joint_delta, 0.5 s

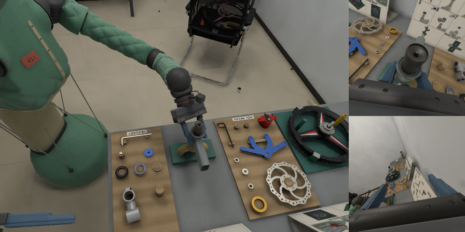R joints 141 -8 111 112 -64 -97 73, 699 -599 448, 91 33 -23, 30 -94 -16, 110. L joints 57 13 -49 102 -135 74 15, 836 -169 121, 50 -60 -63, -77 -64 0, 47. Torso joints 505. Base. Camera 816 -568 772, -10 58 -81, 97 23 5

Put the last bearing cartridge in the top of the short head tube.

L497501499501496494498519 B500500500
